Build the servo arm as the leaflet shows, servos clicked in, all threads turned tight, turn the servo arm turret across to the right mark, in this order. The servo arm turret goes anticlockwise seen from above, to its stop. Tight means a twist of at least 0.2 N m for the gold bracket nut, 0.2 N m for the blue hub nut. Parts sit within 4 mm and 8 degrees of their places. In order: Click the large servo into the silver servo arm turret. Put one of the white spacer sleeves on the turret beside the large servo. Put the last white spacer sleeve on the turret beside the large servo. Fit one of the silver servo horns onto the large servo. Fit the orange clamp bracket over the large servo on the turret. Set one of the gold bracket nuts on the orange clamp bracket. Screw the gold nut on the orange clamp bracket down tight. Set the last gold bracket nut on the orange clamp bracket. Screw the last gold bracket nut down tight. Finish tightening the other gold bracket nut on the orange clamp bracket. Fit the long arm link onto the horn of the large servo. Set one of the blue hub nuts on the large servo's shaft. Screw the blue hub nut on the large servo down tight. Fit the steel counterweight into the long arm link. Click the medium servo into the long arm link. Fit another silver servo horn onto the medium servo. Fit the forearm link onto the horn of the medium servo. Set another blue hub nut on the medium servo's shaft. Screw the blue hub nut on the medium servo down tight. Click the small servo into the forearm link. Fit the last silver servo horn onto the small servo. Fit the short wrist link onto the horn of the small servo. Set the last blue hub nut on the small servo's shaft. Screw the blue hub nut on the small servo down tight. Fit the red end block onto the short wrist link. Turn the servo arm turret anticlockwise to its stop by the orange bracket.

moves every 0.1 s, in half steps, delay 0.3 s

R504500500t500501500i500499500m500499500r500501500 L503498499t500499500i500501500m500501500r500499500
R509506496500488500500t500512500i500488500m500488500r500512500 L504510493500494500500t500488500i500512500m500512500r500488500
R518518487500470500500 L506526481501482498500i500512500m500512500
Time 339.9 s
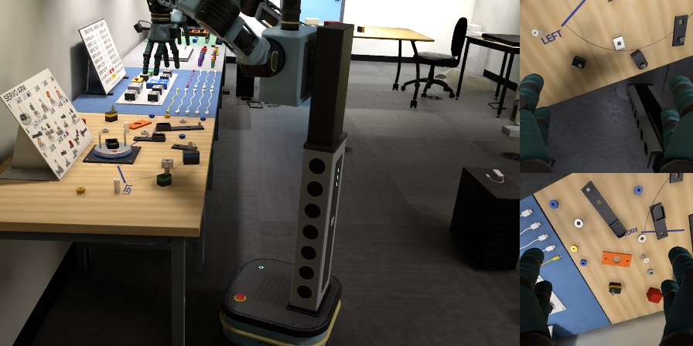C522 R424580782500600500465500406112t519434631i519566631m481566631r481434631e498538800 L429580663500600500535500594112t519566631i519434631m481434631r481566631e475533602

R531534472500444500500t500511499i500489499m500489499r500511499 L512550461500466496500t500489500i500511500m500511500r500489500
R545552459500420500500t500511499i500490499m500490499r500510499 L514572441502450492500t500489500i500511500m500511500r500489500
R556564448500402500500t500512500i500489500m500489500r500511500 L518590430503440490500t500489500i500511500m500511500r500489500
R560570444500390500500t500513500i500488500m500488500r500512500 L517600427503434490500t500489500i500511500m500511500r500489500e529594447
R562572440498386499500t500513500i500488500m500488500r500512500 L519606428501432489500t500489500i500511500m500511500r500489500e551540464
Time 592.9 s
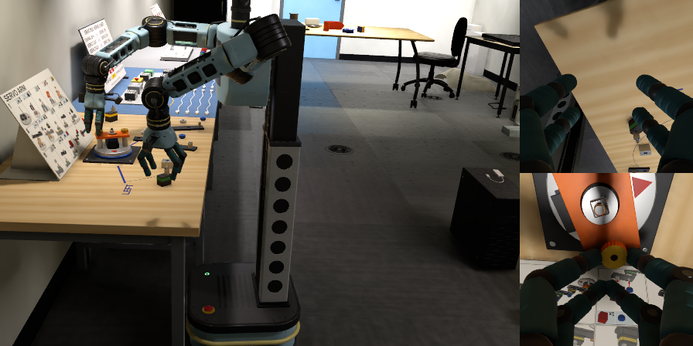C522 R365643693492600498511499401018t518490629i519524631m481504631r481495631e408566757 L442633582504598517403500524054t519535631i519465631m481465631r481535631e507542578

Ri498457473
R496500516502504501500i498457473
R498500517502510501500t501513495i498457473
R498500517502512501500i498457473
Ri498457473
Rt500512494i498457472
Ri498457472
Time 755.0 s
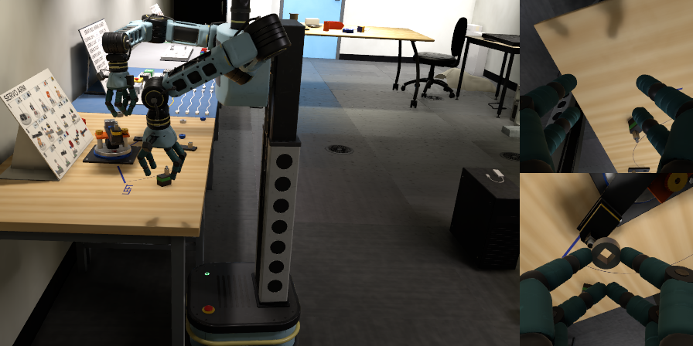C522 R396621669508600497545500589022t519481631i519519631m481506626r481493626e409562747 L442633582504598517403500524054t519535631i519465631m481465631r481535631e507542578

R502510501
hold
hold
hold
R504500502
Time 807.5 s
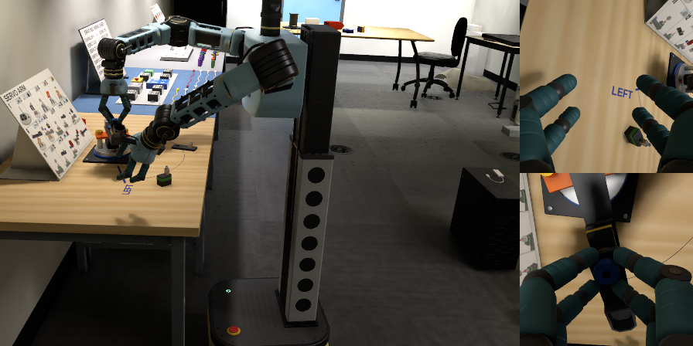C522 R390625669500600500599500514013t519486631i519514631m481514631r481486631e432561733 L416633584441569541490443582054t519535631i519465631m481465631r481535631e511554542

Re500496496 L445402559390552647500e512614507
L447362560401540644500e497592510
L459336567417534635500e484566509
L483330577429534625500
L508338589435540619500
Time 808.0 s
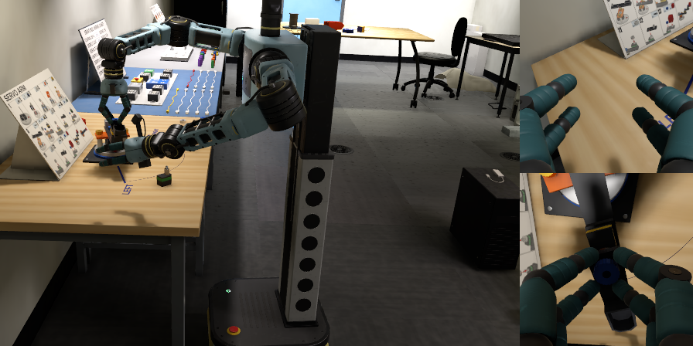C522 R390625669500600500599500514013t519486631i519514631m481514631r481486631e432561733 L405626591415531542551529581054t519535631i519465631m481465631r481535631e516576541

L534358601436544613500
L553386608432550609500
L567418612428552602500
L573452608425552596500
L572486598423552588500e454512509
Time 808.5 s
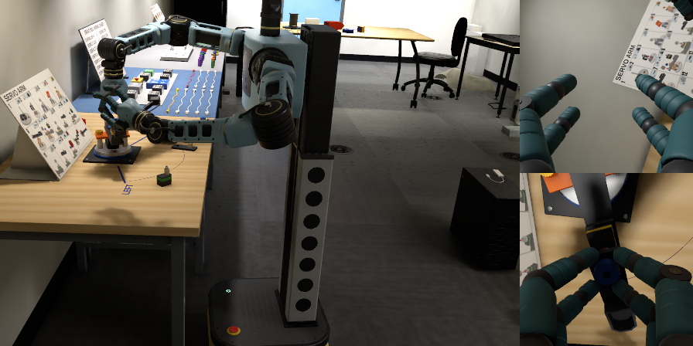C522 R390625669500600500599500514013t519486631i519514631m481514631r481486631e432561733 L400595604420485558513590541054t519535631i519465631m481465631r481535631e512586542

L566514584420550580500e451508510
L553538565415544572500e451502510
L539554546414538565500e454496509
L521564528416532559500
L504566509417526553500
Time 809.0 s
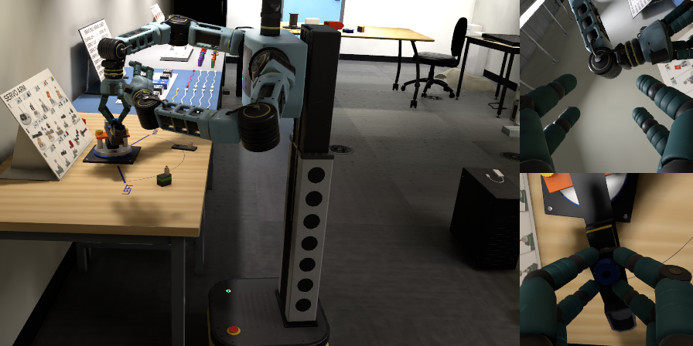C522 R390625669500600500599500514013t519486631i519514631m481514631r481486631e432561733 L415583628465484592449586495054t519535631i519465631m481465631r481535631e503588544

L489562494420522547500
L478556481425516541500
L471548473430510537500
L469538469437504532500
L468528467445502529500
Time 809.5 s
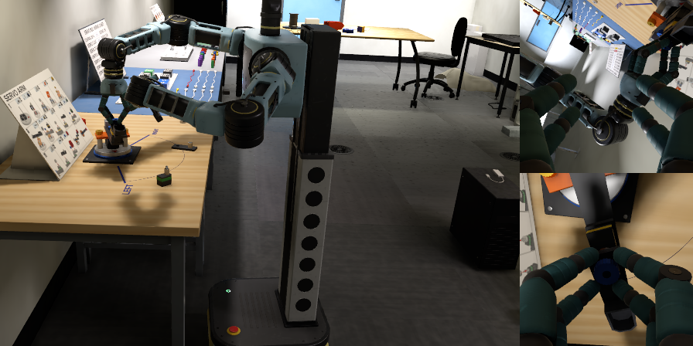C522 R390625669500600500599500514013t519486631i519514631m481514631r481486631e432561733 L420596633485530594416547472054t519535631i519465631m481465631r481535631e495586545

L470518468454500525500
L472512471462498520500
L477506479472498514500
L485504485481498510500
hold
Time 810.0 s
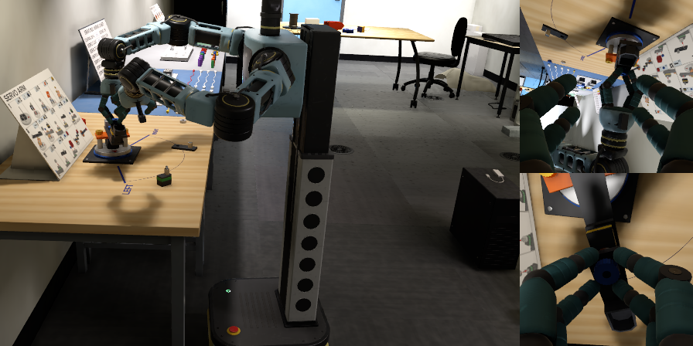C522 R390625669500600500599500514013t519486631i519514631m481514631r481486631e432561733 L414604627479561577408515464054t519535631i519465631m481465631r481535631e490583546

L497500496
L500498500497500501500
hold
hold
hold
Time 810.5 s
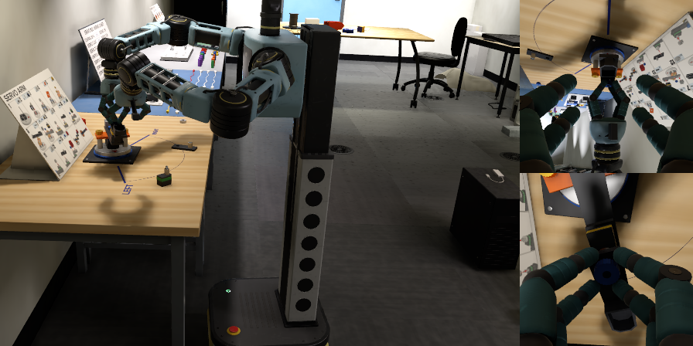C522 R390625669500600500599500514013t519486631i519514631m481514631r481486631e432561733 L410606623473570566408501462054t519535631i519465631m481465631r481535631e488582547

L498514517
R502498501500496500500 L492530532
R502498501500474500500 L483552552
R501500503499446502500 L477564563
R501502503499412502500 L477564563
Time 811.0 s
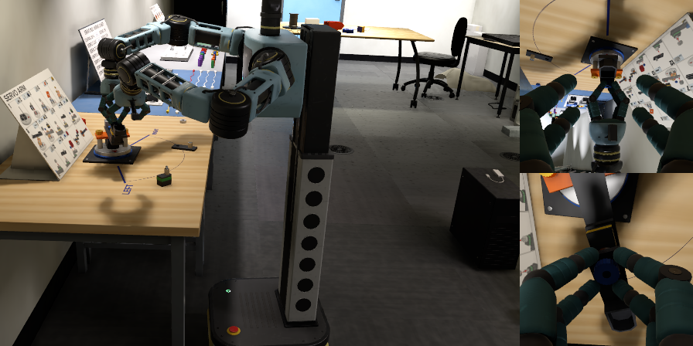C522 R390625669500600500599500514013t519486631i519514631m481514631r481486631e432561733 L409607624473571565408500462054t519535631i519465631m481465631r481535631e487582547

R501500503500386500500 L483554552
R504500502500368500500 L491534534499498502500
R504498502500362500500 L497516519
R504498502500360500500 L501504507
R502498501500360500500
